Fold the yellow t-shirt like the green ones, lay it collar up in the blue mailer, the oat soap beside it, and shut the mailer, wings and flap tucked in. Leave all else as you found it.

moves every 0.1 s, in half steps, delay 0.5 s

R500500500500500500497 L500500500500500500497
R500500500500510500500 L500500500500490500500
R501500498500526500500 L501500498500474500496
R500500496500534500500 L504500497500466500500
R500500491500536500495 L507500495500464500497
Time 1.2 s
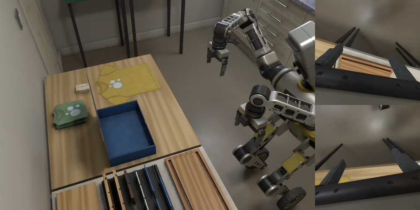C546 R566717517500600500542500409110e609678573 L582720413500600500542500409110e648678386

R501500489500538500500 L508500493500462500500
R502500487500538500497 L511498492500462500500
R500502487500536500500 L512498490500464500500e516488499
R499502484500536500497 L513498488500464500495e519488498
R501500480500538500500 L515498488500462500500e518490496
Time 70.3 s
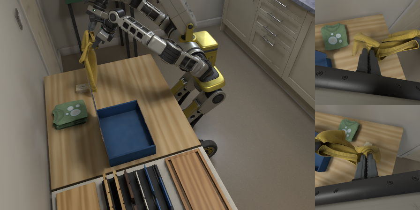C546 R402690563455577455430501571004e458681644 L414690531436577507510499600003e507677495

R499530506493518492500 L501516498511482496500e504494502
R499522506496516491500 L503512499510482498500
R504516502497512492500 L506506496508486497500
R509512496498510495500 L510504489505492498500
R514508489498508495500 L517504484504494497500
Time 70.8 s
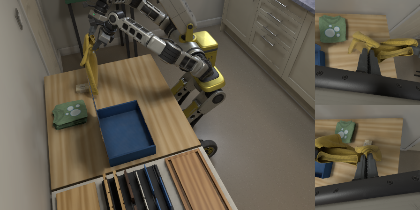C546 R402697564454578457441510580004e458682647 L414694531438578505496490599003e507677496

R522504484498508495500 L524504479504492497500
R529504479500508496500 L531502473504492497500
R533506474500506496500 L536502469504492497500
R537506472500506496500 L537502467504494497500
R537504472497508496500 L537502467504494497500
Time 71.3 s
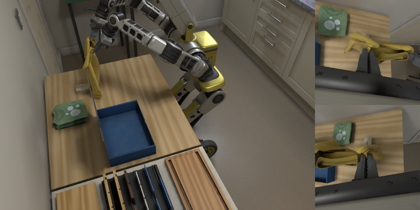C546 R404701562455579458451517585003e458682647 L416696530439579504485484598003e509676494

R537504472497508496500 L537502467506492496500
R533504474498506495500 L536502469506492496500
R530504477500506496500 L531502473504494497500
R526502480500506496500 L528500476504494497500
R521502486498508495500 L521500481504492497500
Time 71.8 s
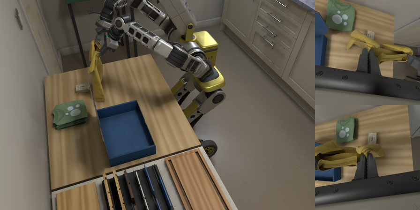C546 R413702555456580460456520587003e459680643 L424697523440580504480481596003e516677486

R513502493498508495500 L514502489504494497500
R505502498
R503502499 L504500497501498498500
hold
hold
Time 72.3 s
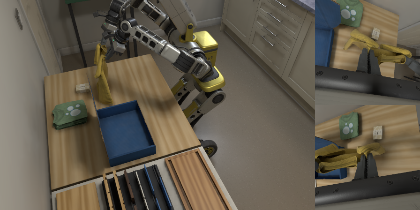C546 R420702549457581461461523589003e460677638 L432697516442581504474477594003e522678480

R501502503
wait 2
R504504504499502497500 L504504502501496498500
R509508509498506495500 L508508506504494497500
R514512516498506495500 L514514512504496497500
R520514522500506496500 L521520515504496496500
R524516523501506494500 L526526520504494496500
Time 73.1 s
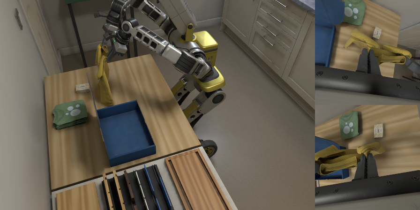C546 R421703549457582461463524590003e460677638 L433697516443582504473476593003e523678480

R526520524499506493500e509494527 L528528521504494496500
R526520524499506493500e508496529 L528530521504494496500
R529520523499506493500 L529530519504494496500
R529524522501506494500 L529530517504494496500e516498495
R530526520501506494500 L532532516505494494500
